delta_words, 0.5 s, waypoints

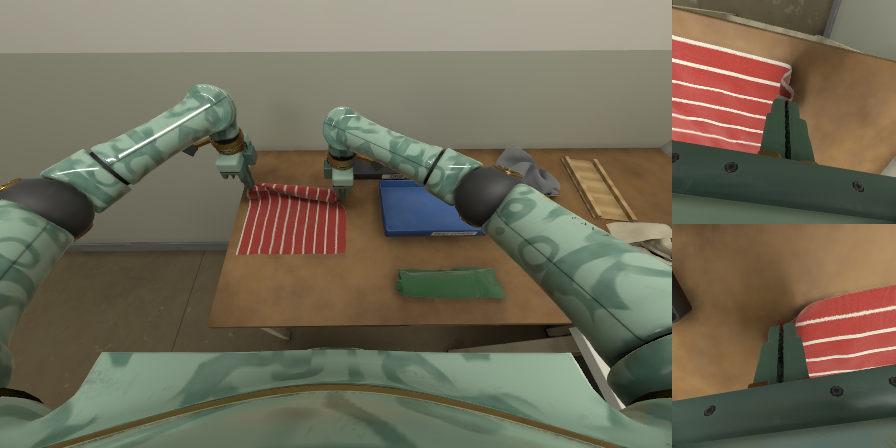R 18 490 406, 2 100 1, 0 1 -100, 2. L -235 456 416, 0 100 0, 0 0 100, 2. Base. Head 0 58. Camera 545, 0 85 53, 100 0 0

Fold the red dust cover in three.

R right 1 down 21 away 22 tipnear 1 close 2 L down 38 away 40 tipnear 1 tipleft 1 close 1 B500500500 E500500
